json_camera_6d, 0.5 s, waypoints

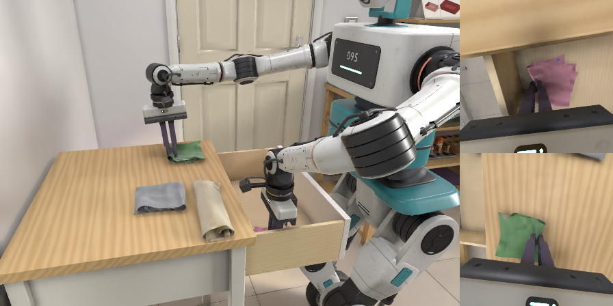R -189 0 1098, 8 90 43, -98 16 -15, 8. L 116 250 894, -2 90 44, -22 -44 87, 8. Base. Camera 1270, 0 -91 -41
{"right": {"position": [-0.189, 0.000, 1.098], "rotation": [0.204, 0.403, -0.892, -0.976, 0.159, -0.151], "gripper": 0.008}, "left": {"position": [0.116, 0.250, 0.894], "rotation": [-0.975, 0.083, -0.204, -0.220, -0.436, 0.873], "gripper": 0.008}, "base": [0.000, 0.000, 0.000]}

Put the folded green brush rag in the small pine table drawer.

{"right": {"position": [-0.189, 0.001, 1.098], "rotation": [0.203, 0.406, -0.891, -0.976, 0.162, -0.149], "gripper": 0.005}, "left": {"position": [0.116, 0.252, 0.894], "rotation": [-0.975, 0.083, -0.204, -0.220, -0.437, 0.872], "gripper": 0.007}, "base": [0.000, 0.000, 0.000]}
